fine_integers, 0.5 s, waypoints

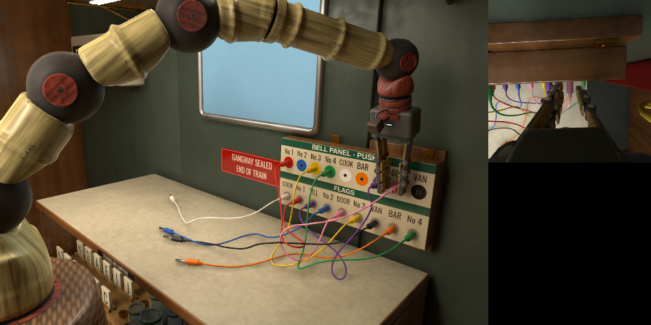R 821 -124 225, 19 7 -98, 33 -94 0, 28. Base. Camera 156 -710 486, 43 87 -25, 90 -44 1
82114,-12397,22469,-30458,-5178,-3031,2789,0,0,0

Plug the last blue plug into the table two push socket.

78541,-12876,25469,-30415,-5184,-3054,2791,-60,45,3
